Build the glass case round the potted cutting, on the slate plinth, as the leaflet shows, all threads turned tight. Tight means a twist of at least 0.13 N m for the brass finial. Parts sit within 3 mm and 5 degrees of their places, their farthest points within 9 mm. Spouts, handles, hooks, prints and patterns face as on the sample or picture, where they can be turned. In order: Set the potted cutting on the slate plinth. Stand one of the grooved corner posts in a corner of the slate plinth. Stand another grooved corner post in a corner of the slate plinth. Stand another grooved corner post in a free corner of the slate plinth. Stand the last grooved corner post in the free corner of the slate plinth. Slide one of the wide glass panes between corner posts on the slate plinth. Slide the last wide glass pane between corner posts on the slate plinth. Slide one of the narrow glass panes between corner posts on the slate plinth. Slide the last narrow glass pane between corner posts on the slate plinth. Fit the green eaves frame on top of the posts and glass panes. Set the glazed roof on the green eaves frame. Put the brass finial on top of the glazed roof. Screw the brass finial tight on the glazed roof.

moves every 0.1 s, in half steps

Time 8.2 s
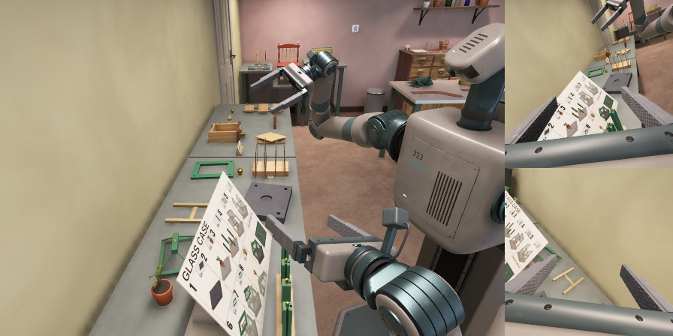C529 R504573505413535465453463580128e574623567 L520594367464526590592526530128e579653294

R504498498 L503498500
R504492498 L503494500
R504480498e500482500 L504482498e500484500
R503462500e500466500 L504464498e500466500
R503444500e500448500 L504446498e498448499
R504432498e498434503 L504432498e494436498
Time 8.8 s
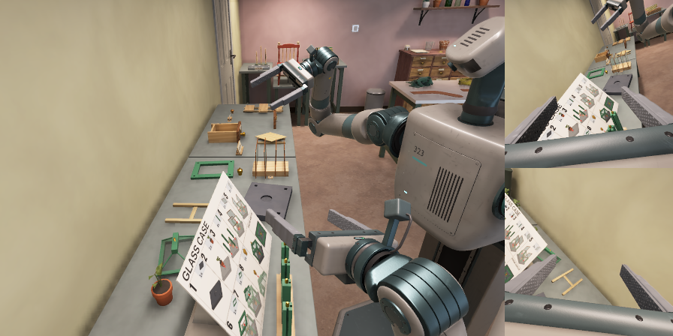C529 R504568505413535465453464581128e574619567 L521589367464526590592526530128e579648294

R504434498e498434503 L503434500e496438499
R504436498e499438502 L501436498e496440499
R503442500e500444500 L501442498e499444502
R503440500e500444500 L502442497e500444500
R504442498e500444500 L504442498e502446501
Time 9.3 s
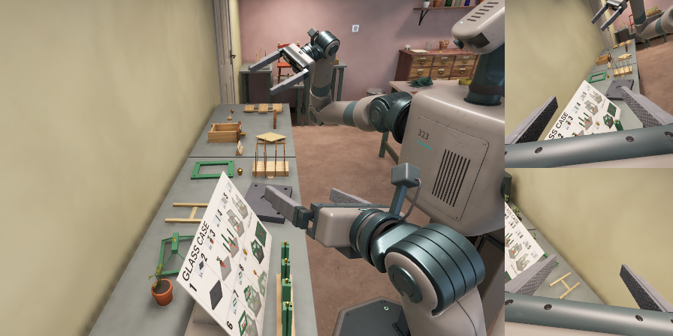C529 R504555505413535465453464580128e574606568 L520576367464526590592526530128e578635293

R504446498e501448498 L504446498e503448502
R504458498e505460496 L504458498e508458506
R503474500 L503474500e507474505
hold
L503496500
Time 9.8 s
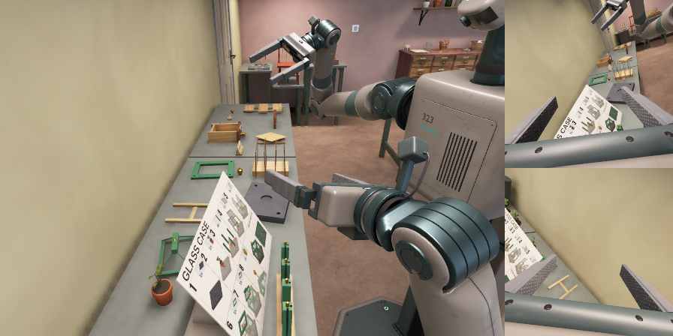C529 R504548505413535465453464580128e574599567 L521569367464526590592526530128e580628294

R502496497
hold
hold
hold
B501497500
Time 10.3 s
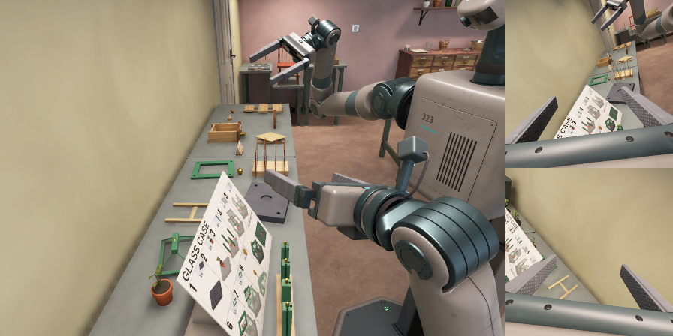C529 R504548505413535465453464580128e574598567 L520569367464526590592526530128e579628294

B503487501
B506472502
B509458503
B512447503
B514440503
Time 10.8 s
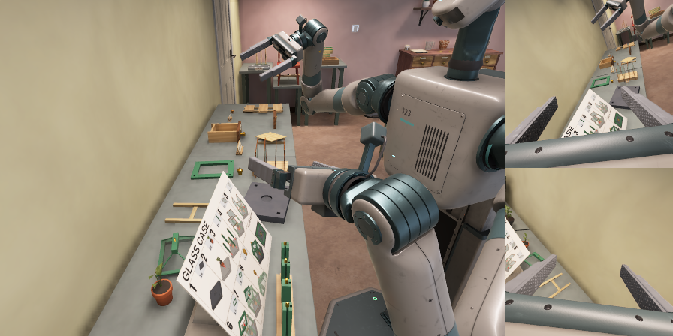C529 R496548517413535465453463580128e565599580 L513569379463525589592526530128e572628307

B514438503
B513441503
B512447503
B510457503
B507470502
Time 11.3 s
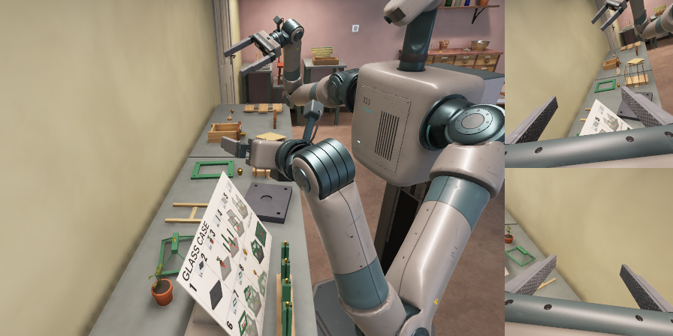C529 R479548542414535464452464580128e548598605 L498569404462526589591526531128e559628331

B503485501
hold
hold
hold
R499500504
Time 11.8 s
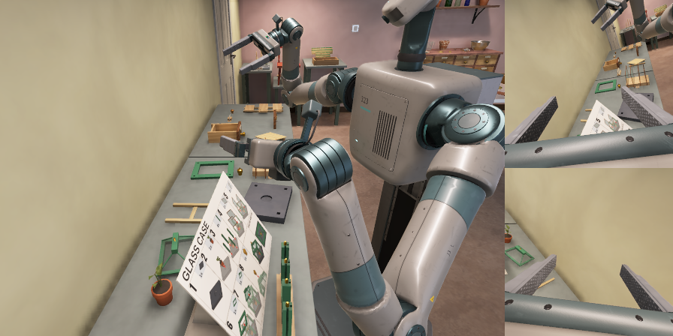C529 R478547543414535464452463579128e546598608 L497569405462525589591526532128e557628334

hold
hold
hold
hold
hold
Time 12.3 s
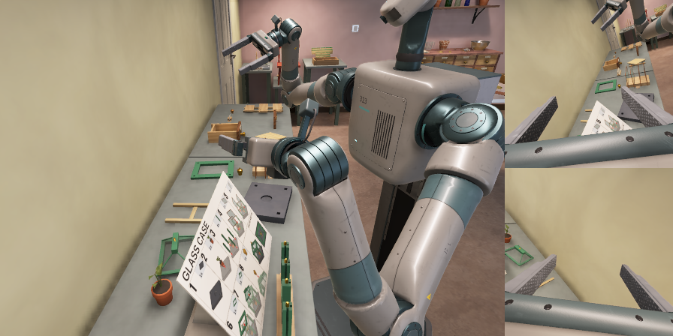C529 R477548544414535464452464580128e546598608 L496569407462526589591526531128e557628335

hold
hold
R492506494500494500500
R478512487497486500500
R458526473497474500500
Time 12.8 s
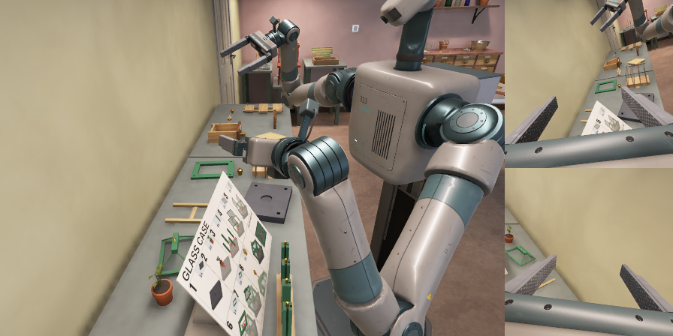C529 R475549543415535460448464578128e546599607 L497569407462526589591526531128e557628335

R443538460496464499460
R434550444494456498460
R430554429492454497475
R432558413492452497500
R436560401492452497500
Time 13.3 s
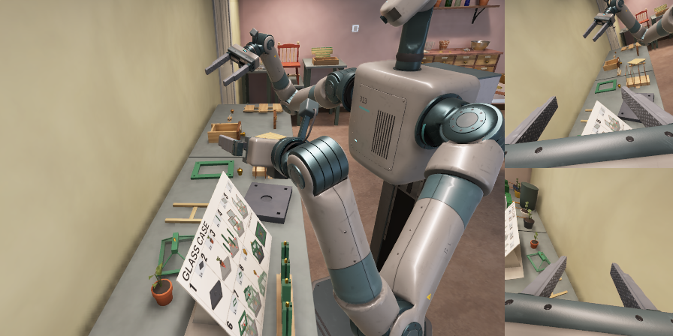C529 R461560530433534435426468559088e546606605 L496569407462526589591526531128e557628335

R441560390493454495500
R447560384492458494500
R455558377495462494500e457442506
R461556375495466494500e456418510
R471548389497472493500e458408512
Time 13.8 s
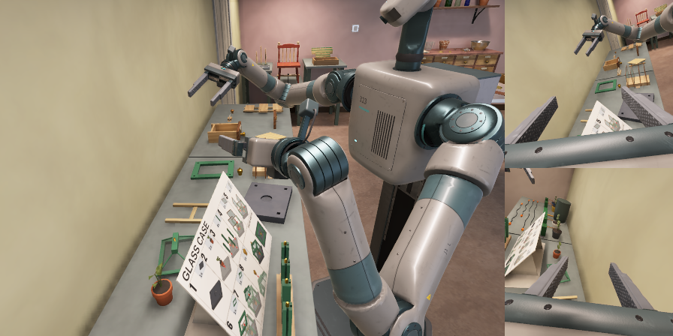C529 R450572506456534417411474537082e538598605 L496569407462526589591526531128e557628334

R480540407497480493500e458418504
R485532424499484494500
R486532426498486496500e444490475
R488532420499486494500e425544447
R488534410499486494500e416570431
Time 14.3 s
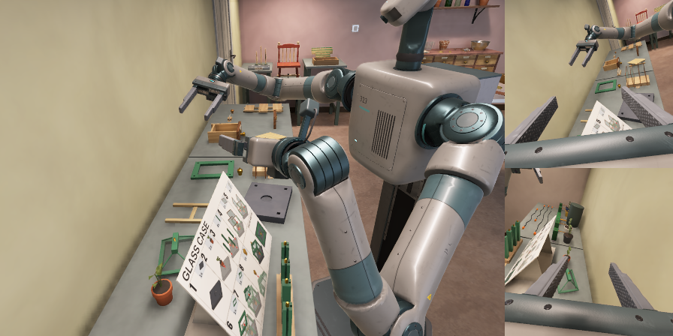C529 R447580490468534412406479526082e528589603 L497569407462526589591526531128e557628334

R488538396502484494500e406578414
R487542383502484494500
R488546371503484492500
R490550365503486492500
R490552365506488492500
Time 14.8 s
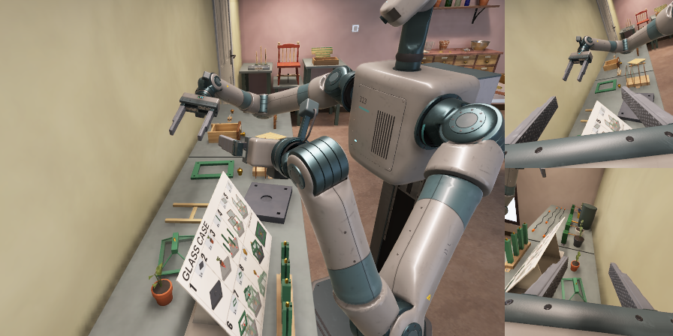C529 R443590465480537409403483515082e510604584 L496569407462526589591526531128e557628334

R491552367506488492500
R490554368507490493500
R490554368507492493500
R492556369509494491500
R492558369510494493500
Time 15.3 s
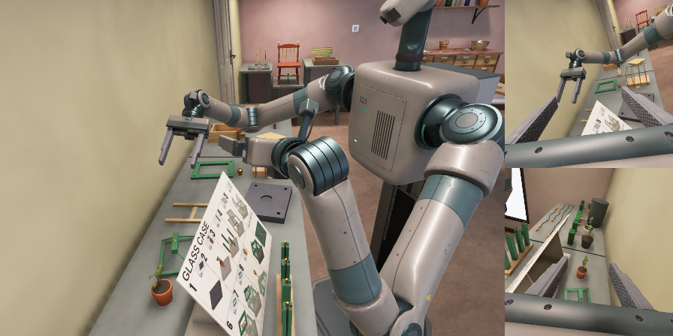C529 R441601438488543410401489508082e495611561 L496569406462526589591526531128e557628334

R492562372510494493500
R491564374512494494500
R492568377513496492500
R491572378513498492500
R488578381515498493500
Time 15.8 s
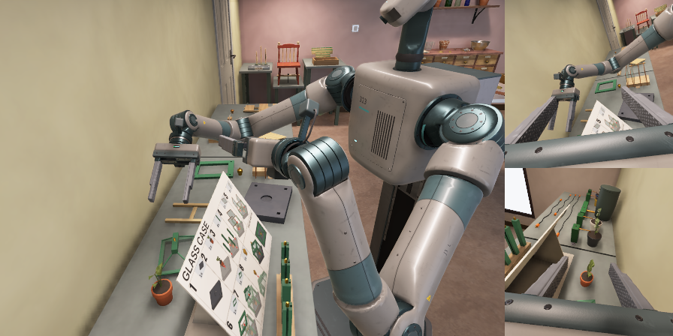C529 R439614415494550414400494503082e487614538 L496569406462526589591526531128e557628334

R486582388515498493500
R485590394516498494500
R482598401517500493500
R481604413518500496500
R482610428517500497500
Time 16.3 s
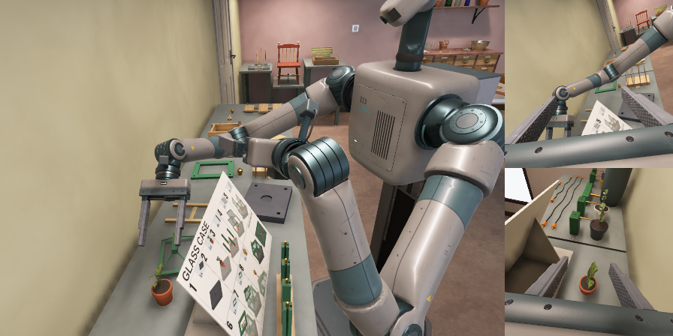C529 R435635391499561420400499501082e483615515 L497569406462526589591526531128e557628334

R484602450513500499500
R491588471508500499500
R494560488
R500532497
hold
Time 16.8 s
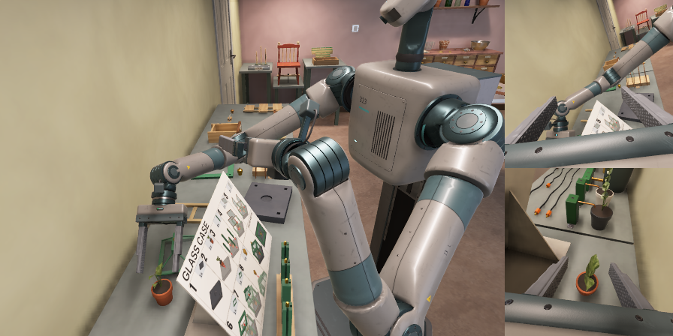C529 R433650386500564423400500500082e485618505 L497569406462526589591526531128e557628334

hold
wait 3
R502496504
R502494504
hold
R503496502
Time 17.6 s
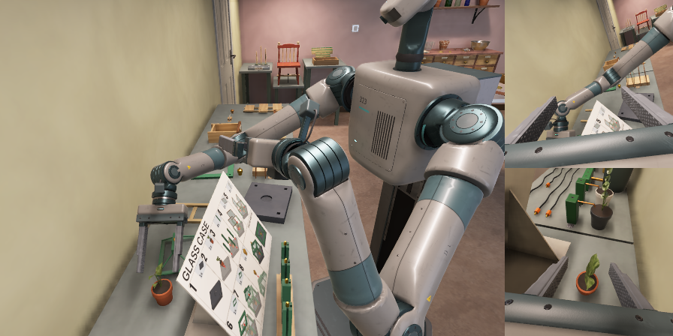C529 R433650386499564423400500501082e485618505 L497569406462526589591526531128e557628334

hold
hold
hold
R496508495
R493520490
R492540487
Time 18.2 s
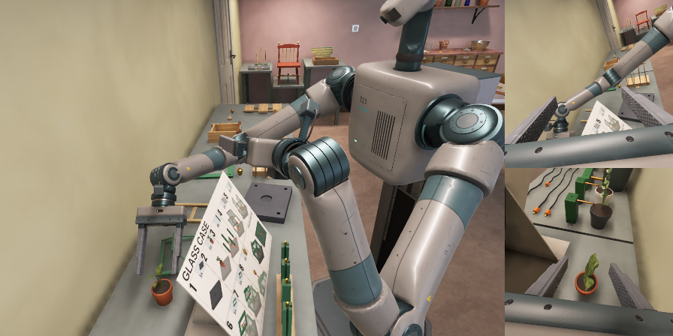C529 R432651385499564423400500501082e485618504 L497569406462526589591526531128e557628334

R496558492
R501570498
R502574501500500500500
R503566502
R502554501
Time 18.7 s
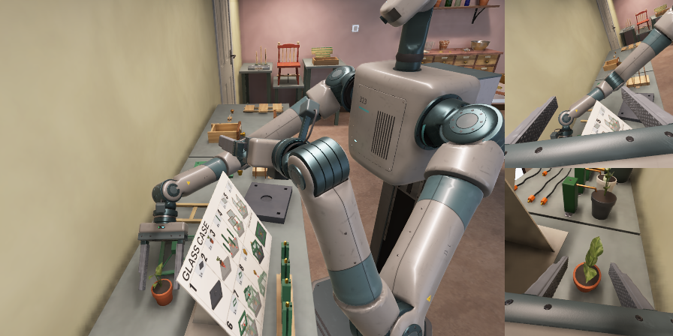C529 R432665384500564423400500500082e488622501 L497569406462526589591526531128e557628334

R503542502
R500532503
R500518503
R500508503
hold
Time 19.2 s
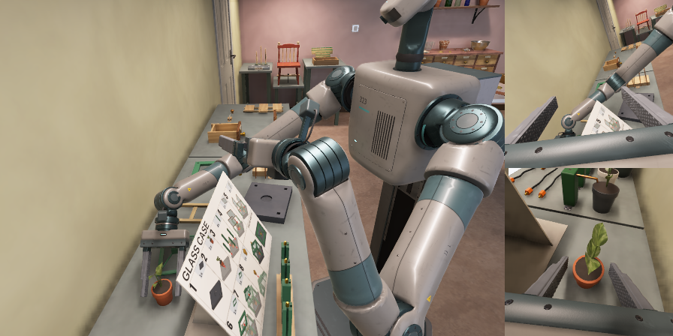C529 R432671384500564423400500500082e489624499 L497569406462526589591526531128e557628334

R503498502500500500497
R503498502500500500496
R502498501500500500497
hold
R502496501500500500497
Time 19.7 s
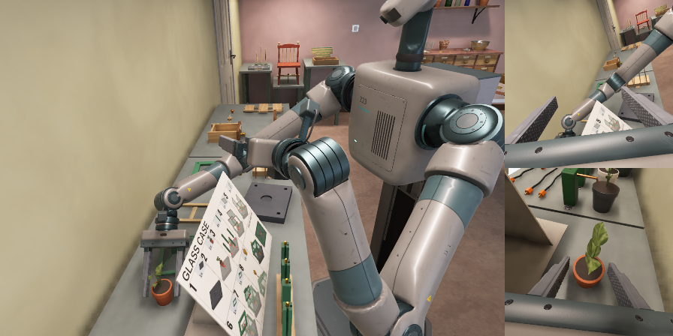C529 R432671384500564423400500500073e489624499 L497569406462526589591526531128e557628334

hold
R503496502500500500497
hold
R502498501500500500497
hold
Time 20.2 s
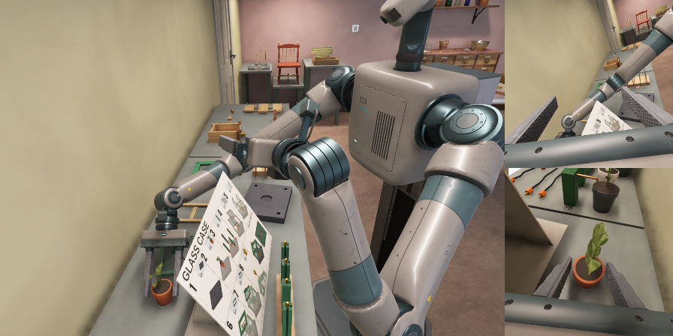C529 R432671385500564424400500500067e489624499 L497569406462526589591526531128e557628334

R502498501500500500497
hold
R502498501499500502497
hold
R502498501500500500497
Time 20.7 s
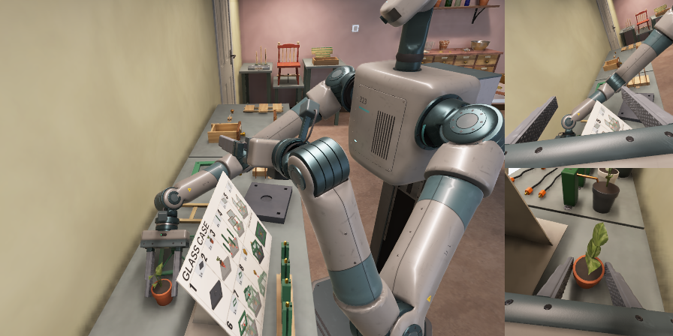C529 R432671384500564423400500500061e489625499 L497569406462525589591526531128e557628334

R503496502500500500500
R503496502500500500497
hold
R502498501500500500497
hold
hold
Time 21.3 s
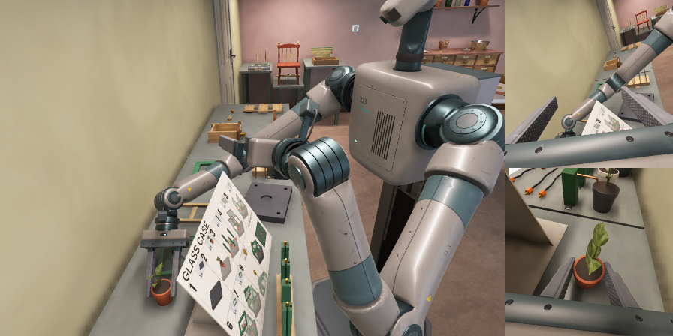C529 R432671384500564423400500500055e489624499 L497569406462526589591526531128e557628334

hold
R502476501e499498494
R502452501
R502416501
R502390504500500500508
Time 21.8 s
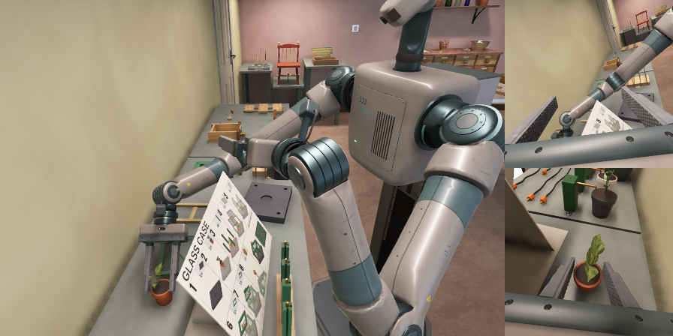C529 R432663384500564423400500500056e489623500 L496569406462525589591526531128e557628334

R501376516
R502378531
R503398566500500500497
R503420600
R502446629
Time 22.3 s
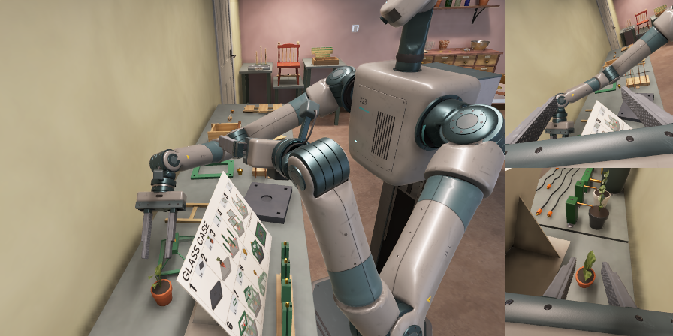C529 R432643393499565424400500501051e483616511 L497569406462525589591526531128e557628334

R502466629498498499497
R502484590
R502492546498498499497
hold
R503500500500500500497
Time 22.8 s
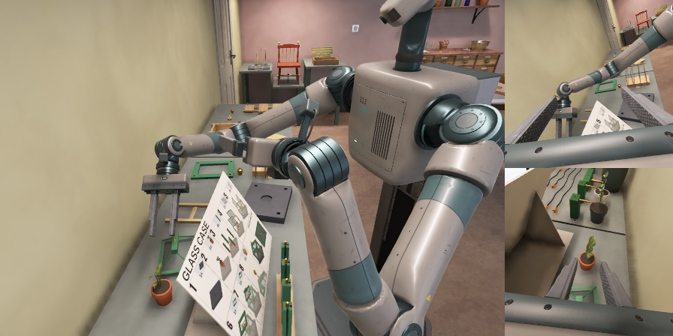C529 R431639409500564423400500500042e484615525 L496569406462526589591526531128e557628334

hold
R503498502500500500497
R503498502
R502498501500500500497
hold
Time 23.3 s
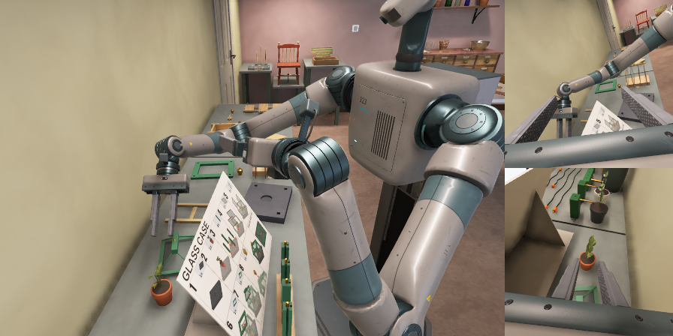C529 R432639409500564423400500500036e484615525 L497569406462526589591526531128e557628334

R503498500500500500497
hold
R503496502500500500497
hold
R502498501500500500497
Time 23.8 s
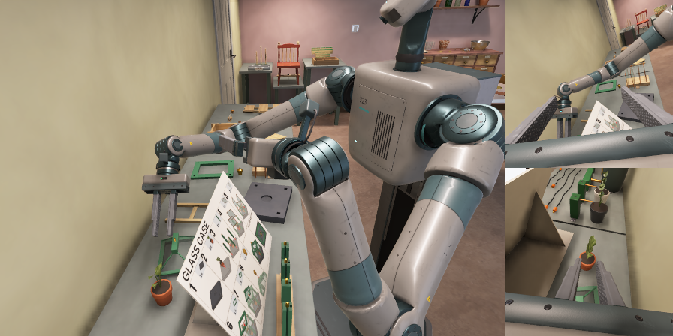C529 R432639409500564423400500500027e484615525 L497569406462526589591526531128e557628334

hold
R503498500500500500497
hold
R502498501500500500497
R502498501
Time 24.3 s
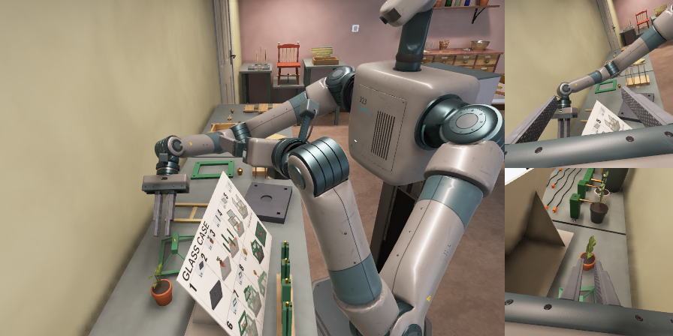C529 R432639409500564423400500500021e484615525 L497569406462526589591526531128e557628334

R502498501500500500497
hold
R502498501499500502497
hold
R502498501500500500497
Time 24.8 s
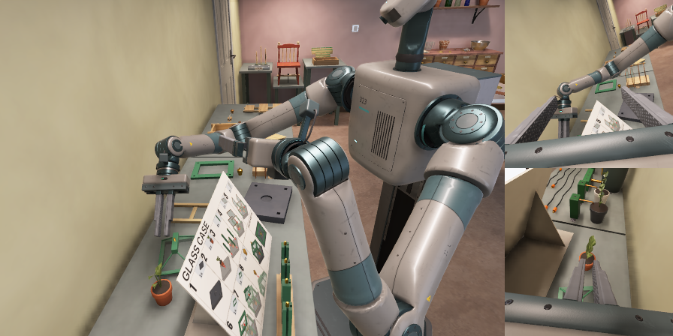C529 R431639409500564423400500500012e484616525 L497569406462526589591526531128e557628334

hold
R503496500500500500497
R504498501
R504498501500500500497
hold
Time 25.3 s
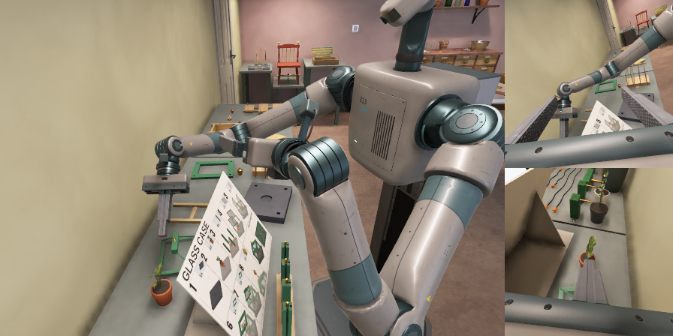C529 R432639409500564423400500500000e484615526 L497569406462526589591526531128e557628334

R501498496500500500540
R502498480500500500540
R502498460500498500540
R504498439500498500540
R504502425500498500540
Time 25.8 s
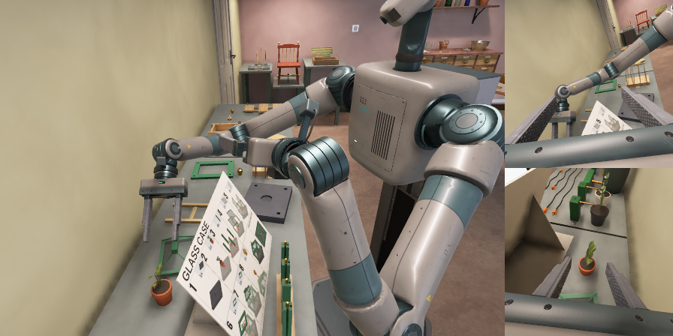C529 R432640403501564423400501499080e483615521 L497569406462526589591526531128e557628334

R503506419500498503513
R502516421
R502532428
R504542439500500500500
R504546453
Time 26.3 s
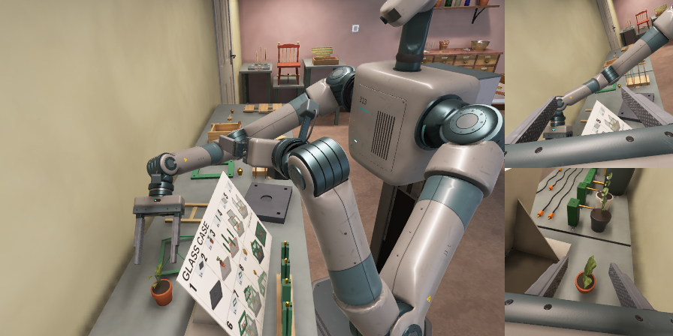C529 R432645387501564423400500498082e483615507 L497569406462526589591526531128e557628334

R504542471
R503528485
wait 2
R500498503
hold
R500498503
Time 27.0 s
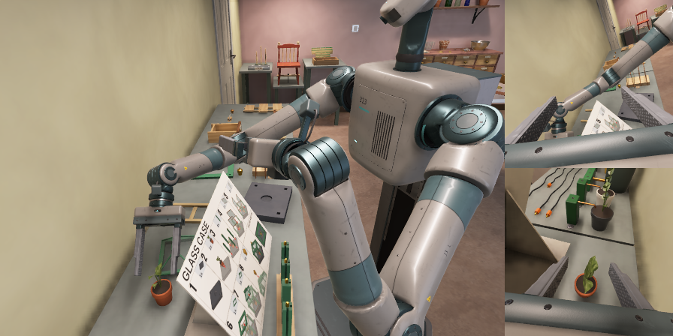C529 R432650384501564423400500498082e484617502 L497569406462526589591526531128e557628334

R500512503
R499532502
R500558500
R500576500
R499580502
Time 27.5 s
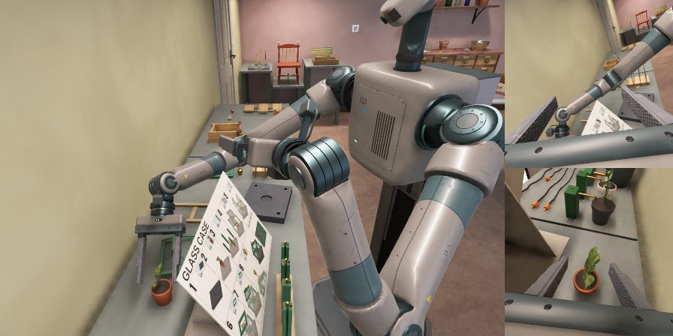C529 R432659384501564424400500498082e486619501 L497569406462526589591526531128e557628334

R502576501
R502560501
R503546502
R502528504
R503514502
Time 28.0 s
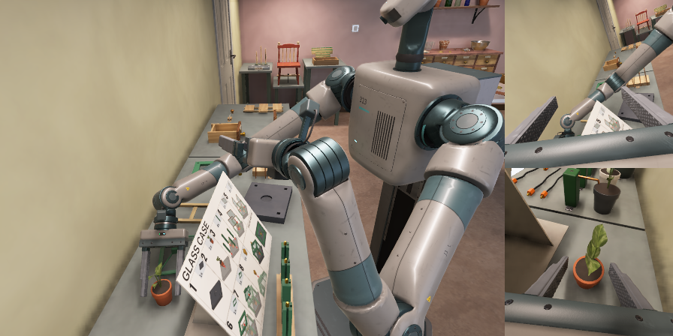C529 R432671384501564423400500498082e489624499 L497569406462526589591526531128e557628334

hold
R502498501500500500497
hold
R502496501500500500497
hold
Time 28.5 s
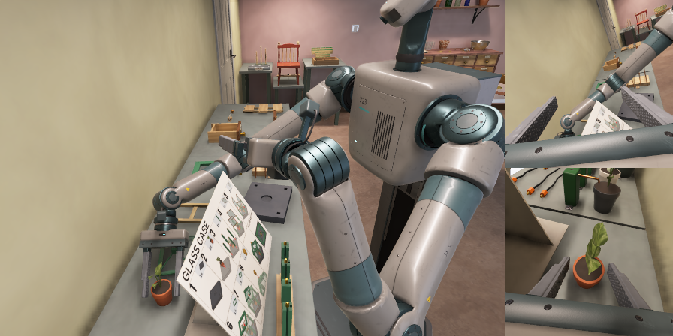C529 R432671384501564423400500498076e489624499 L497569406462526589591526531128e557628334

R502498501500500500497
hold
R502498501499500502497
hold
R503496502500500500497
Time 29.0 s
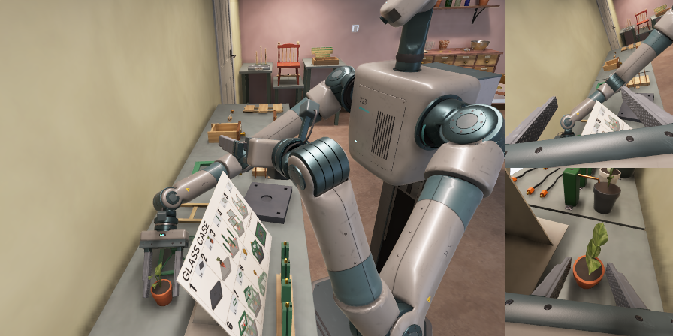C529 R432671384501564423400500498067e489624499 L497569406462525589591526531128e557628334

hold
R502496501500500500497
R502498501
R502498501500500500497
hold
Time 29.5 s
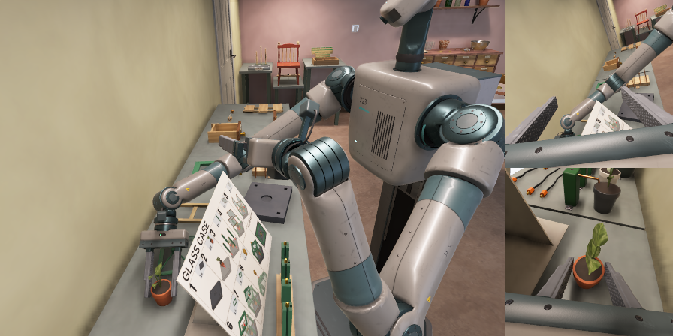C529 R432671384501564423400500498061e489624499 L497569406462526589591526531128e557628334

R502498501500500500497
hold
R502496501500500500497
hold
R503496502500500500497
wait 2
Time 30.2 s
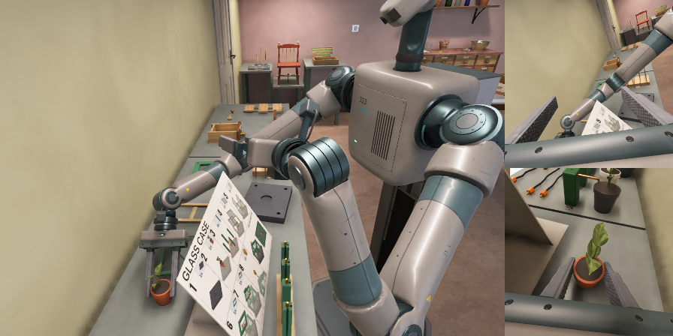C529 R432671384501564424400500498055e489624499 L497569406462525589591526531128e557628334

hold
R500482503
R500464503
R500438503
R503420502
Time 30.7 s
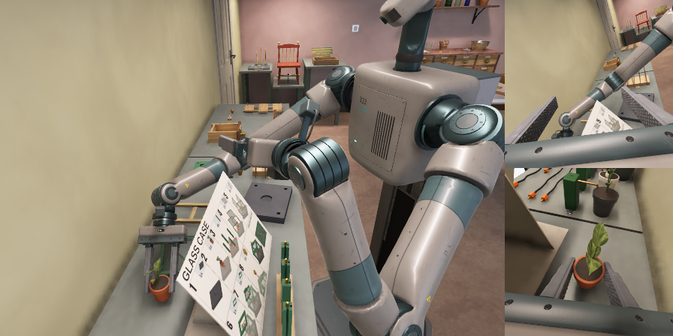C529 R431665384501564424400500498055e488622500 L497569406462525589591526531128e557628334

R502400504e481470509
R502386511e480466515
R501386533e479466534
R502398560
R503422593
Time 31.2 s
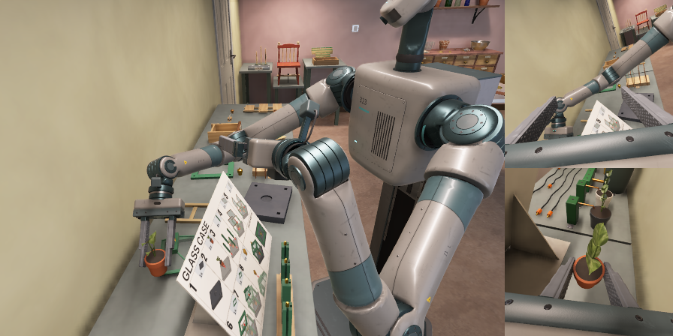C529 R431645390501565424400500499055e484616506 L497569406462525589591526531128e557628334

R503446617
R502468632
R503478637
R503482637
R502482639
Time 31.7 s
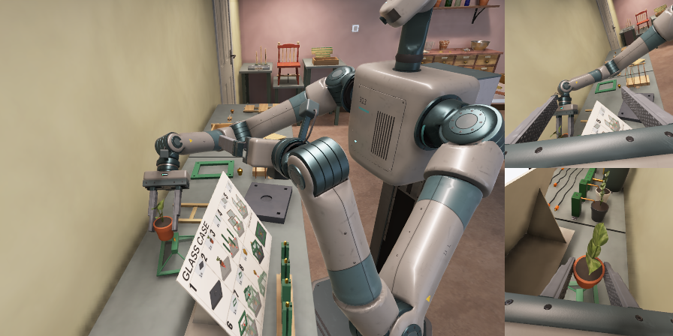C529 R431638416501564423400500499055e484615529 L496569406462525589591526531128e557628334

R503484637
R502482636
R502482632
R503482624
R502486604
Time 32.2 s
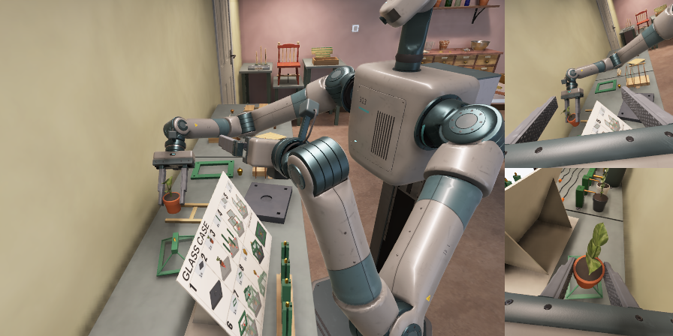C529 R431635443501564423400500499055e490612550 L496569406462526589591526531128e557628334

R502488580
R504492547
R504494522500500500500
hold
hold
hold
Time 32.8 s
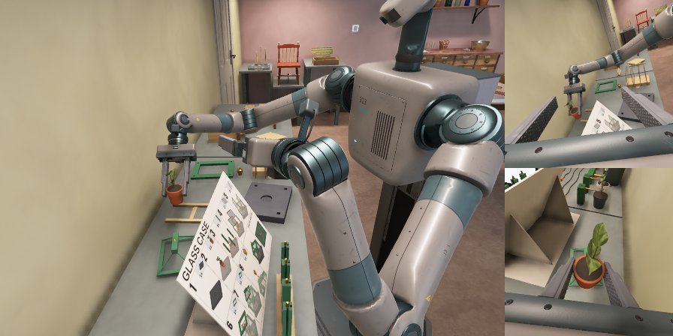C529 R431634451501564423400500499055e493611558 L496569406462526589591526531128e557628334

hold
hold
R502498497
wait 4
B498498500
B493493500
